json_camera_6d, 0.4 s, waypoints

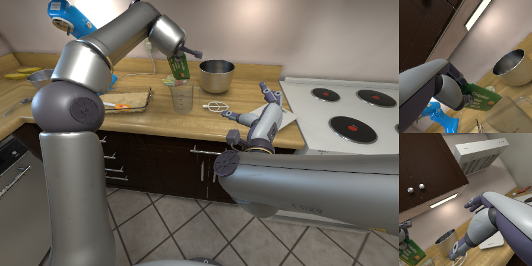R 126 -86 453, -30 -53 79, 84 -55 -5, 106, tips 16 -12 136, 28 115 137, 5 116 138, -18 116 134. L -84 -311 659, -17 19 97, -13 97 -22, 6, tips 17 -32 137, 23 -56 138, 6 -54 138, -12 -53 134. Camera 538, 0 -72 -70
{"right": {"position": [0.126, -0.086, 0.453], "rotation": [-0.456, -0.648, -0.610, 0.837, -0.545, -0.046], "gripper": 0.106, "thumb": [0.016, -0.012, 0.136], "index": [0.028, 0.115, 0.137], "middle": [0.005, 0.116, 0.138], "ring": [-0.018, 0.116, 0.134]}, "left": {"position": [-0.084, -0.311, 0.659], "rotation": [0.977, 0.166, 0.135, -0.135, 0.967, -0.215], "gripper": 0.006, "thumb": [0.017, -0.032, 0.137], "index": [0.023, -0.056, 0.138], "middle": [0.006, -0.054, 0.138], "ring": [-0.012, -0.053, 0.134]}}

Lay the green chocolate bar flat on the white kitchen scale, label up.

{"right": {"position": [0.056, -0.128, 0.511], "rotation": [-0.429, -0.617, -0.660, 0.865, -0.491, -0.103], "gripper": 0.106, "thumb": [0.016, -0.012, 0.136], "index": [0.028, 0.115, 0.137], "middle": [0.006, 0.116, 0.138], "ring": [-0.018, 0.116, 0.134]}, "left": {"position": [-0.084, -0.290, 0.623], "rotation": [0.998, 0.007, 0.061, 0.017, 0.923, -0.385], "gripper": 0.000, "thumb": [0.018, -0.054, 0.130], "index": [0.022, -0.044, 0.133], "middle": [0.005, -0.046, 0.134], "ring": [-0.012, -0.051, 0.132]}}
